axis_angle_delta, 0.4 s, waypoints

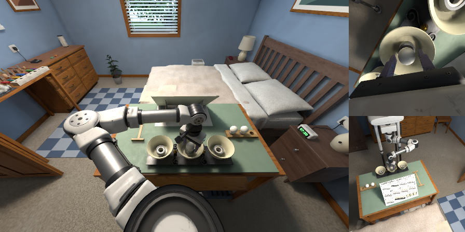R 565 -83 130, 0 0 -100, 61 79 0, 58. Base. Head 0 45. Camera 252 0 658, 71 0 -71, 0 -100 0

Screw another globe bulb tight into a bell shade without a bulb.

position: 2.4 -6.0 5.2; rotation: 0.00 0.01 1.00 22.8
base: 0.1 -0.1 0.1
